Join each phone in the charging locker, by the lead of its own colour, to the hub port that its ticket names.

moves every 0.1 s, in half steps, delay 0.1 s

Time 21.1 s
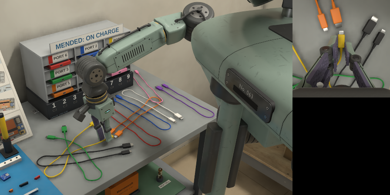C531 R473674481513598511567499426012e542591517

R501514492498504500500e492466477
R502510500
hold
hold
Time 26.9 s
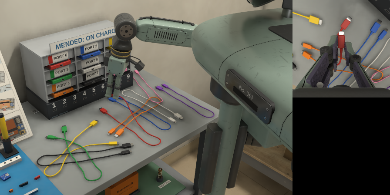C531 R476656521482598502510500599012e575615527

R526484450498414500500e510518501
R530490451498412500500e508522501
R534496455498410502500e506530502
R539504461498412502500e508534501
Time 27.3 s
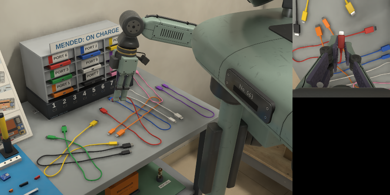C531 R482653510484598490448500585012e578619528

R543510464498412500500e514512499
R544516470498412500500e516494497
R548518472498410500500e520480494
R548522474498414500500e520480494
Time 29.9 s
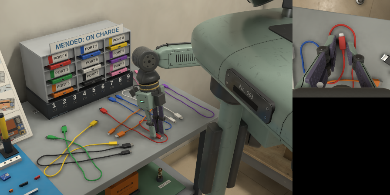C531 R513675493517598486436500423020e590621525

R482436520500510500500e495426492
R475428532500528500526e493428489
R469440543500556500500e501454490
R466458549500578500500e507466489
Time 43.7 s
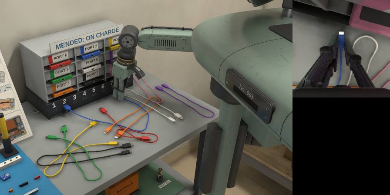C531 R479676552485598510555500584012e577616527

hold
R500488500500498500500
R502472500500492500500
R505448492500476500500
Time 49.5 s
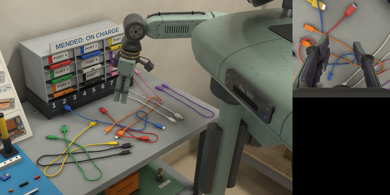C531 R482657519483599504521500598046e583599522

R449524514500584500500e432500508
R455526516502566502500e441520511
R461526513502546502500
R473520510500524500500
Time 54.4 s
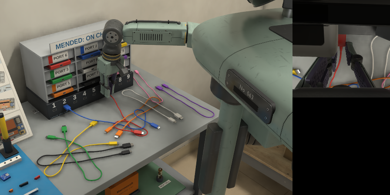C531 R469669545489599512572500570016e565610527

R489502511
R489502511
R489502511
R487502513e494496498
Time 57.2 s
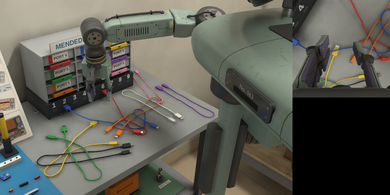C531 R464658514504598517598500479046e550595521

R472530456500534502500
R484524471500518502500
R491514485
R496506494
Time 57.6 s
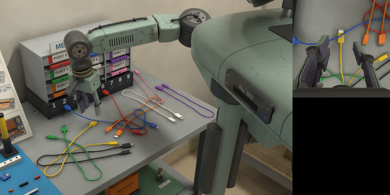C531 R458664504509598516587500451046e539597519

hold
hold
hold
R498504494500500500478
R495512488
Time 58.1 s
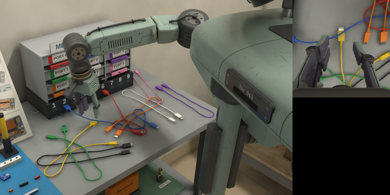C531 R457665503508598516587500451046e539597519

R490526481
R486536477
R488540481500498500500e480514498
R493538489e488510499
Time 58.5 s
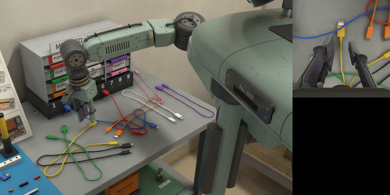C531 R455670500509598516587500451024e535600519

R498528494
R500518496
R500508500
R502504502
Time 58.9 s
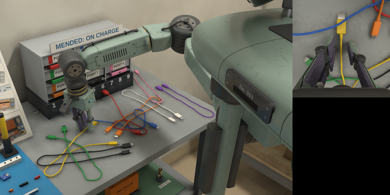C531 R455676498508598516588500452024e533602519

R507500511
R512500521
R512500525
R512500523
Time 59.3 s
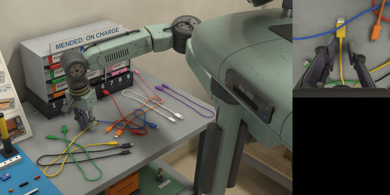C531 R456676500508598516588500452024e535602519

R507502513
hold
hold
R502502502500500498476
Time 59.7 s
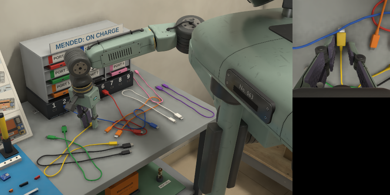C531 R457676503508598516588500452024e538602520

hold
hold
hold
hold
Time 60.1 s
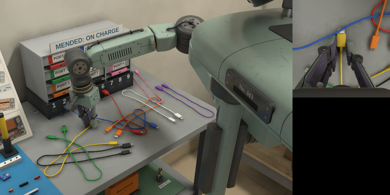C531 R458676503509598516588500452017e538602520

hold
R500502500500500500500
hold
hold
R495490492
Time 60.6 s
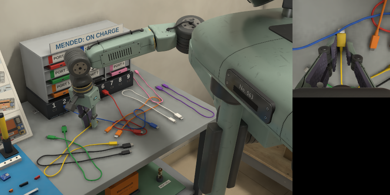C531 R458676503509598516588500452016e538602520

R491474485
R484446473
R486428473500496500500e489464483
R511438513500482500500e524468496
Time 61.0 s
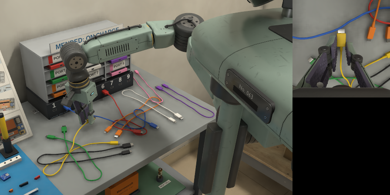C531 R455668499508598515588500452016e536600519

R541458563500464500500e567480515
R561474587498452500500
R567480589500444500500
R567488583502438500500
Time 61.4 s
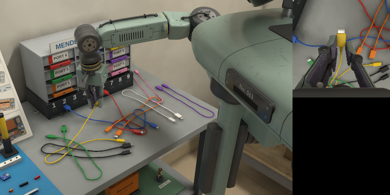C531 R464660512503599517598500478016e548596521

R567494581502434498500e601516514
R569502579502434498500e599520508
R571506579500436500500e599528504
R570514577500440500500e594536500
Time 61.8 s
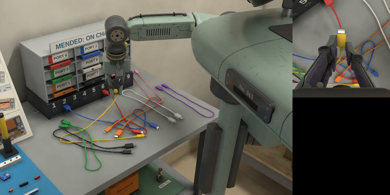C531 R479659529495598518596500526016e570600524

R567524579502440500500e584540497
R545536585502446500500e554544500
R517540585502458500500e520540504
R488536571502476498500
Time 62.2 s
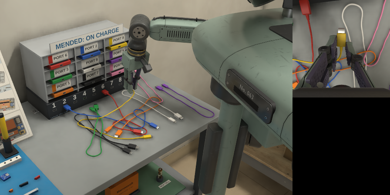C531 R491665547488598514578500563016e587608524

R470524553
R471512532502498500500
R481506516
R491502507
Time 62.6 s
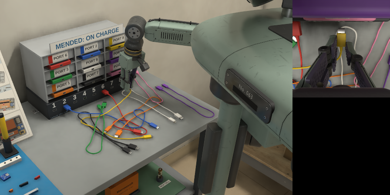C531 R486669557488598514573500568016e582613526

hold
hold
hold
R498500502
R496500504
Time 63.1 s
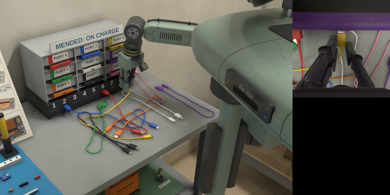C531 R485669558487598514573500568016e581614527

R493500507
R493500507
R493502507
R493502509
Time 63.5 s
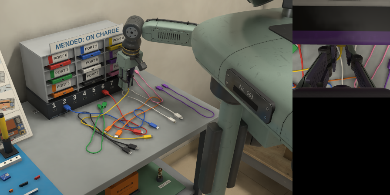C531 R484669559488598514573500568016e579614527

R491502509
R491502511
R489502511
R487502511
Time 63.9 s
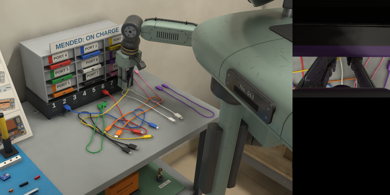C531 R484669560488598514573499568016e577614527

R489502511
hold
hold
hold
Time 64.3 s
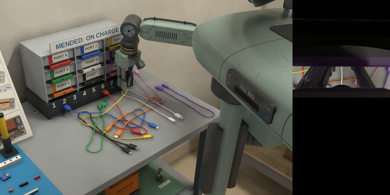C531 R483669561489599513573499569016e576615527

R495502506
R498500502502500504510e510490497
R498498502502500504508e508490497
Re502498500
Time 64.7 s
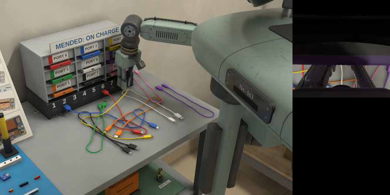C531 R483669561488598513573500569018e577614527

R500500500
R502498498500500500500
R504488496
R509476489
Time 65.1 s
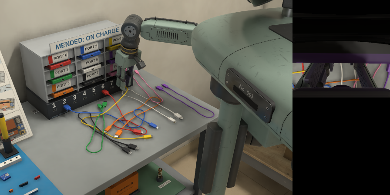C531 R483669561487598514573500568024e577614527

R526462472500502500500
R536456455500506500500
R517456436498518498500e519464488
R486464425496532496500e483458493
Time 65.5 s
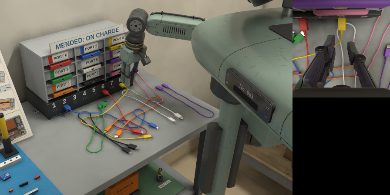C531 R488661553487598515575500566024e583610525

R450476426496540496500e444460499
R428490434496544498500
R419510438496546498500
R425526444496542498500
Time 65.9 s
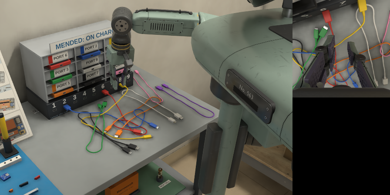C531 R477656538493599515591500540024e573602525

R438536451498530498500e426504500
R455534466498518500500e450506498
R472524480
R487514489
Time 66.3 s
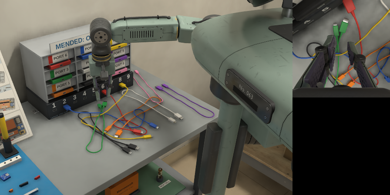C531 R465663529498599514598499521024e557603525

R494506496
hold
R500500500
hold
R500500500500500500497
